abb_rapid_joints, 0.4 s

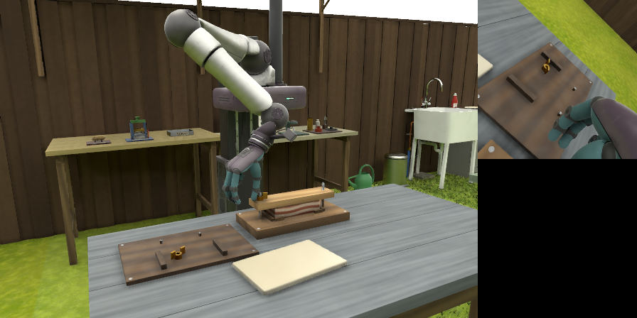R joints 61 80 46 116 53 -77 -30, 405 -206 97, 1 -1 -100, 14 -99 1, 38, tips 20 20 125, 24 72 125, 6 73 126, -10 40 66, -21 39 59. Torso joints 890. Base. Camera 1225 -573 397, -90 39 -21, 40 92 -2
MoveAbsJ [61.0,80.0,45.9,115.7,53.3,-76.5,-30.2], vmax, fine, tool0;
g_MoveTo 37.6;
Set_thumb [19.5,20.0,124.7];
Set_index [23.5,72.4,125.3];
Set_middle [5.9,72.7,125.6];
Set_ring [-9.7,40.1,65.8];
Set_little [-21.2,38.7,59.2];
Set_torso [889.8];
Set_base [0.0,0.0,0.0];

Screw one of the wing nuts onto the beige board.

MoveAbsJ [58.2,82.0,46.9,119.4,53.5,-81.5,-25.3], vmax, fine, tool0;
g_MoveTo 33.3;
Set_thumb [14.1,23.4,123.8];
Set_middle [5.9,72.6,125.7];
Set_ring [-9.8,40.0,65.8];
Set_little [-21.0,38.6,59.0];
Set_base [0.0,-0.1,0.0];
